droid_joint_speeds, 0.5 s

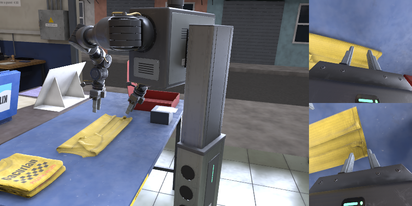R joints 75 26 -117 124 -59 -54 -20, 423 -151 865, 42 14 -90, 31 -95 0, 40. L joints 87 -13 -125 62 -59 7 15, 558 -21 877, 9 5 -99, 43 -90 0, 40. Torso joints 825. Base. Camera -519 883 1331, 57 -77 -28, -80 -60 4

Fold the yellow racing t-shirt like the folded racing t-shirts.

[0.00, -0.14, 0.06, -0.13, 0.02, 0.10, -0.16, 0.64, 0.00, 0.02, 0.00, 0.02, 0.01, -0.01, 0.00, 0.63, 0.000, 0.000, 0.000, -0.146]
